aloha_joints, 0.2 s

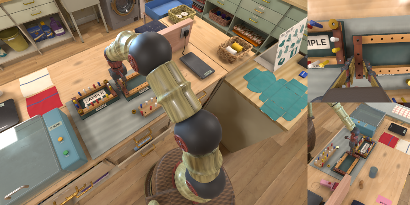R joints -22 29 26 75 0 49 -1, 645 249 64, 0 0 -100, 39 -92 0, 25. Torso joints 243. Camera 45 180 838, 49 -12 -86, -22 -97 0
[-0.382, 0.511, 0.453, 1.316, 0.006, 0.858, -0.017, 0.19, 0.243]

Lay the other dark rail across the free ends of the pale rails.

[-0.383, 0.516, 0.456, 1.315, 0.006, 0.851, -0.017, 0.12, 0.243]
